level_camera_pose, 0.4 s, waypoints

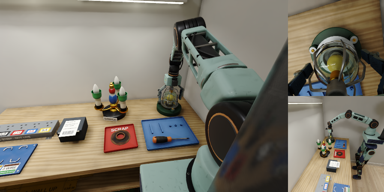R 190 499 796, 0 100 0, 99 0 16, 134. Base. Camera 580, 1 51 86, 100 -2 0
R548625449500600500599500516134 B500500500

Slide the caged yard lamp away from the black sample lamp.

R548626449500600500599500516134
